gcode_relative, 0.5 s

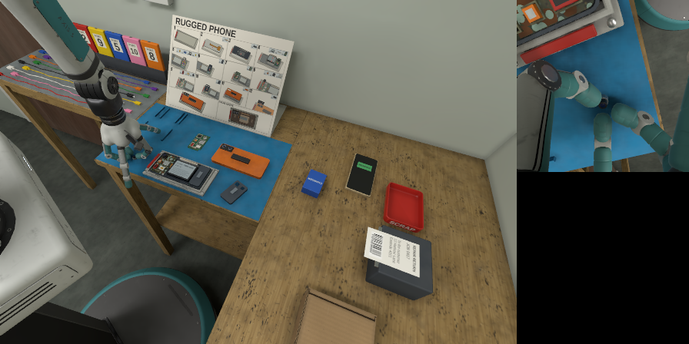R 358 259 9, -1 0 -100, -60 80 0, 17, tips 0 -16 132, 107 -35 134, 10 13 132, -10 13 133, -111 -36 130. Base. Camera 235 -355 604, 47 40 -79, 69 -72 4

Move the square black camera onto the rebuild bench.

G91 G1 X14.4 Y-15.9 Z23.0 A0.0 B-0.2 C-3.2 S16.6
M100 (index) 1.0 -0.2 -0.8
M100 (little) 0.5 0.0 0.9
